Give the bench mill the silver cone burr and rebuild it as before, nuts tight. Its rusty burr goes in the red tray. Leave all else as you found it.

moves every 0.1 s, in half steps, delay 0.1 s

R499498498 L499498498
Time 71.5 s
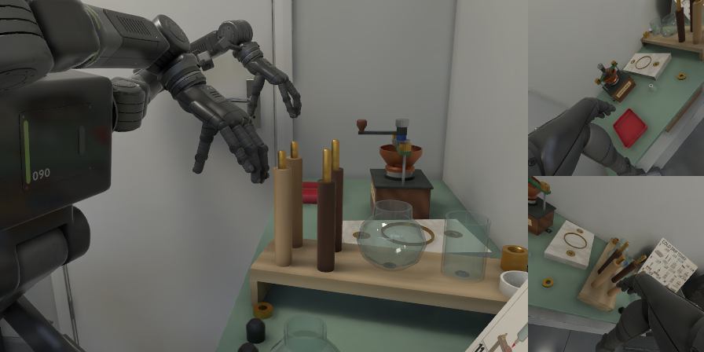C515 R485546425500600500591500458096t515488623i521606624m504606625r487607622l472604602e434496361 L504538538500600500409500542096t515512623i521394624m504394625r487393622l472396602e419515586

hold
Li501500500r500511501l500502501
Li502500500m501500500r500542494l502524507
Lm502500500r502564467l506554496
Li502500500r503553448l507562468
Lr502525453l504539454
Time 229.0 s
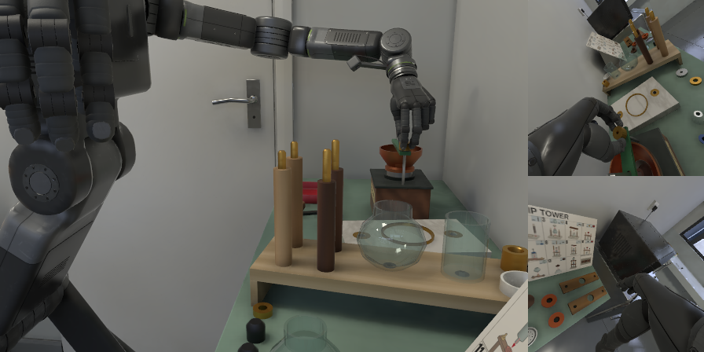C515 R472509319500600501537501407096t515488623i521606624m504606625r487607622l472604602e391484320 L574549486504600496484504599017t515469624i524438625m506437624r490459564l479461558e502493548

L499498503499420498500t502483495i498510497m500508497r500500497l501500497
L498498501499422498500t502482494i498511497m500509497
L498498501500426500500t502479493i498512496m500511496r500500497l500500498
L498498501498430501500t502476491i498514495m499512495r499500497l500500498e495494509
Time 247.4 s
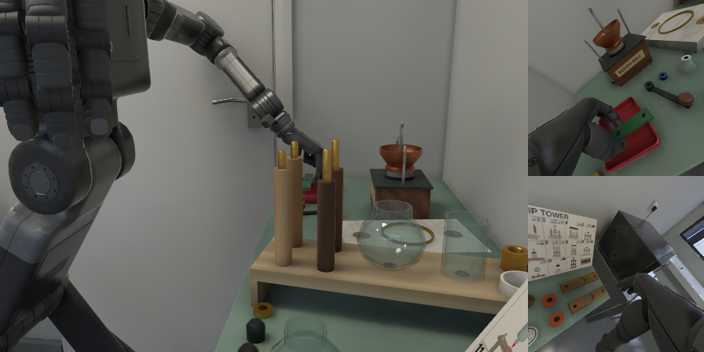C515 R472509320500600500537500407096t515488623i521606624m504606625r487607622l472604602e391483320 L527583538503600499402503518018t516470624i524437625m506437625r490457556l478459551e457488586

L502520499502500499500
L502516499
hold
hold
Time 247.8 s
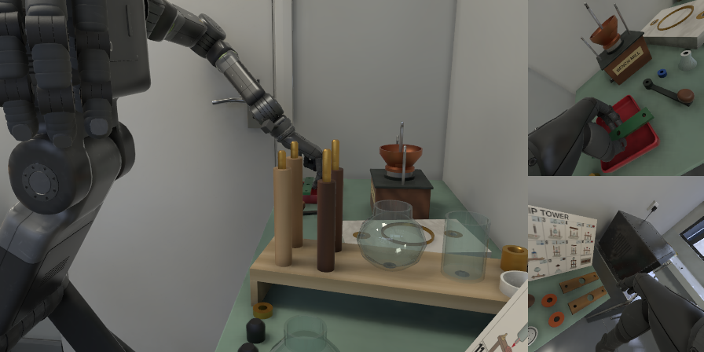C515 R472509320500600500537500407096t515488623i521606624m504606625r487607622l472604602e391484320 L527587538503600500402503518018t516470624i524437625m506437625r490457556l478459551e458489585

hold
Lt501488496i499506498m500506498
Lt500496499i499502499m500502499
Lt500501500i500499500m500499500
Lt500501500i500499500m500498500
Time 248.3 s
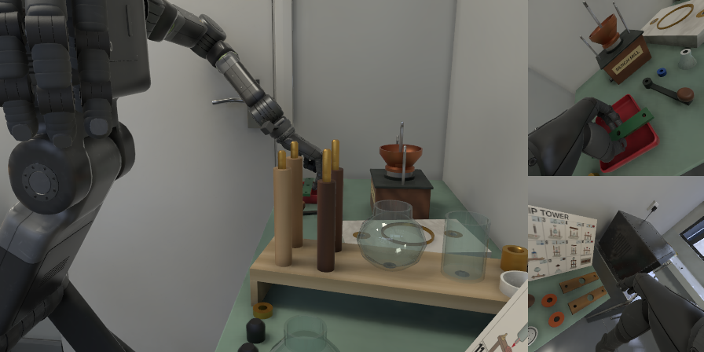C515 R472509320500600500537500407096t515488623i521606624m504606625r487607622l472604602e391484320 L527587538503600500402503518020t516471624i524436625m507436625r490457556l478459551e458489585

Lt500502500i500498500m500498500
Lt500502500i500498500m500498500
Lt500504500i500496500m500496500r500501501l500501501
L500496500i500496500m500496500r500503503l501502503
L500494500t499502500r500502506l501502505
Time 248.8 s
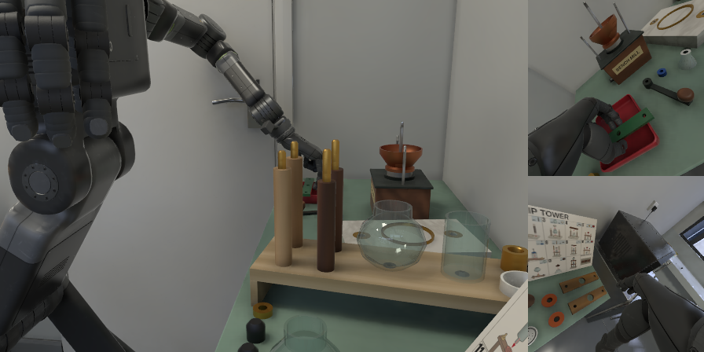C515 R472509320500600500537500407096t515488623i521606624m504606625r487607622l472604602e391484320 L527586538503600500402503518029t516475624i524432625m507432625r490459557l478460552e458489585

L502484499t499504500i500496500m500495500
L503468501t499509500i500491500m500491500r500500503
L503448501t500514500i500486500m500486500r500500502l500500502
L500432500t500517500i500483500m500483500r500500502
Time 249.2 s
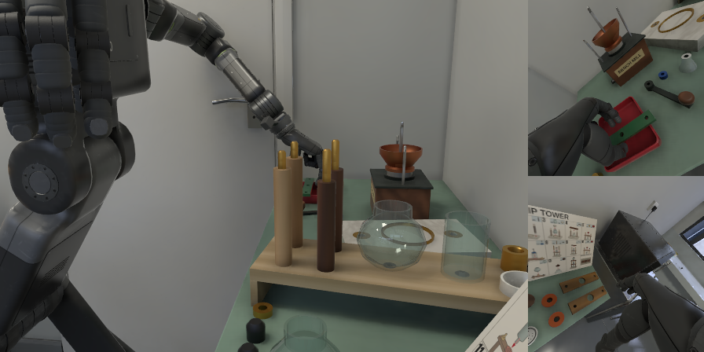C515 R472509320500600500537500407096t515488623i521606624m504606625r487607622l472604602e391484320 L527581538503600500402503518046t515483624i524423625m507423625r490460562l479461556e456487586

L502424499t500518500i500482500m500482500r500500502l500500502
L504418498t500519500i500483500m500482500r500500502l500500502
L506420495501498502500t500518499i499485500m500482500r500500502
L515420489
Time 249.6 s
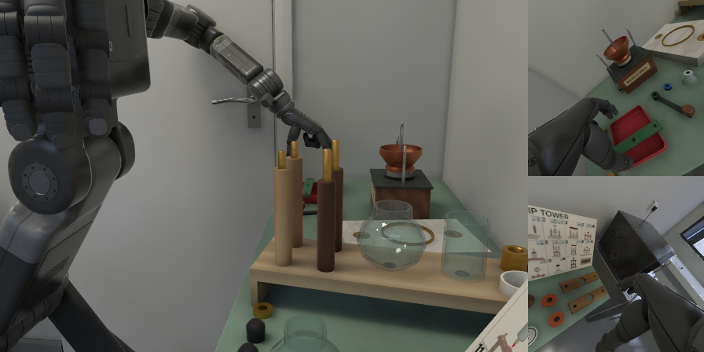C515 R472509320500600500537500407096t515488623i521606624m504606625r487607622l472604602e391483320 L528566538503600500402503518092t515507625i524400625m507400626r490460565l478461559e450481589

L525426482i500494499
L535432475
L544442468
L552450460
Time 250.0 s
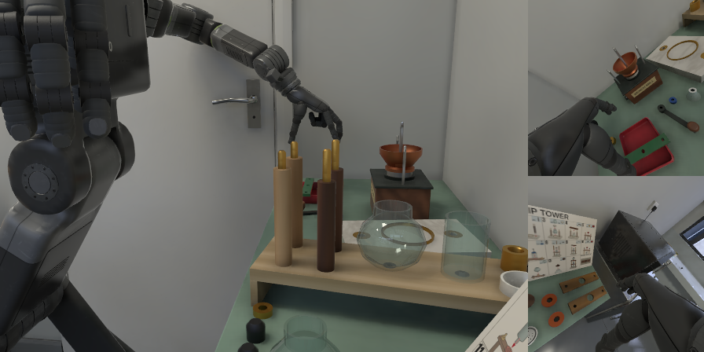C515 R472509320500600500537500407096t515488623i521606624m504606625r487607622l472604602e391483320 L533553534503600500402503517096t515512623i524394624m507394625r490460565l478461559e452481588

L557458457e560504482
L559462456499498503500e564506476
L561464456e567506473
L558468455e562508473
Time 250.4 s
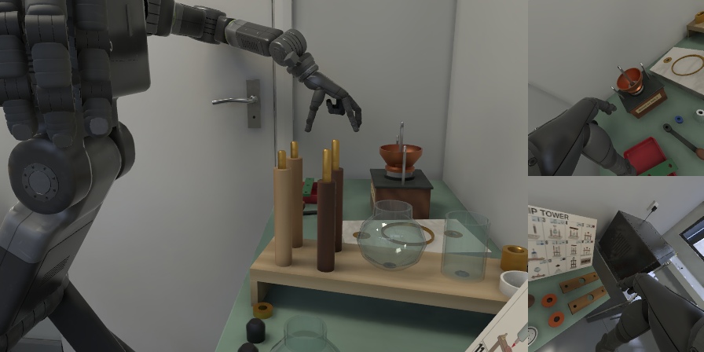C515 R472509320500600500537500407096t515488623i521606624m504606625r487607622l472604602e391483320 L543546525501600500401501517096t515512623i524394624m507394625r490460565l478461559e463482584

L561466456e566504466
L561464456e563500466
L561462456
L558464455
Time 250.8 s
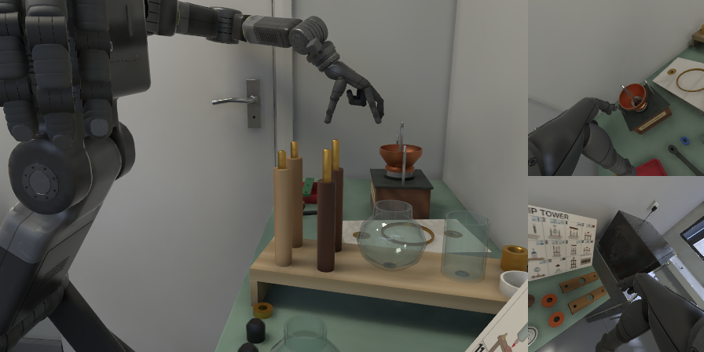C515 R472509320500600500537501407096t515488623i521606624m504606625r487607622l472604602e391484320 L555539517501600500401501517096t515512623i524394624m507394625r490460565l478461559e476483578

L558464455
L558466455500498500500
L559464456
L559464456
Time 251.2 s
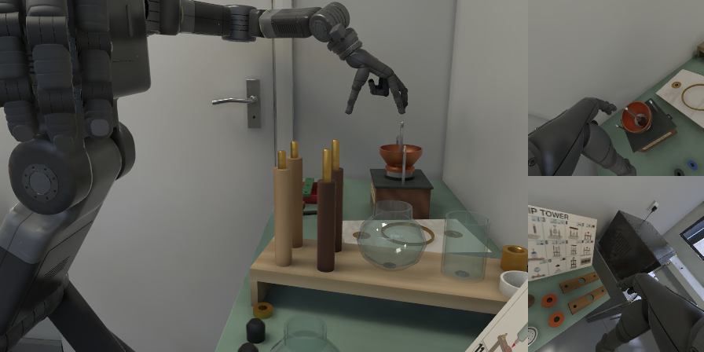C515 R472509320500600500537501407096t515488623i521606624m504606625r487607622l472604602e391484320 L566532508501600500401501516096t515512623i524394624m507394625r490460565l478461559e486482569

L554476459500500500500
L549496463
L536528474501500502500
L519556489e517516479
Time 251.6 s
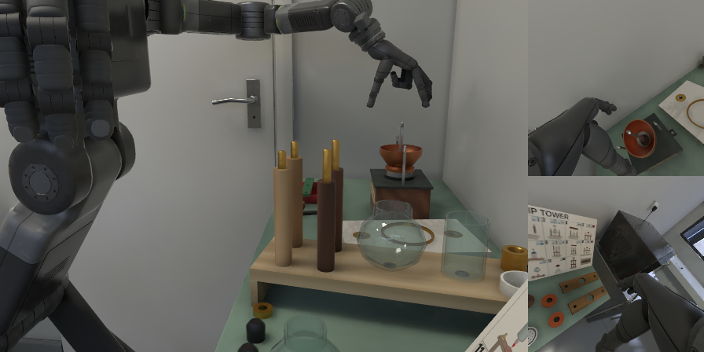C515 R472509320500600501537501407096t515488623i521606624m504606625r487607622l472604602e391484320 L575531501500600500401500516096t515512623i524394624m507394625r490460565l478461559e495482561

L505576497e505522491
L499582503
L498582501
L499574503
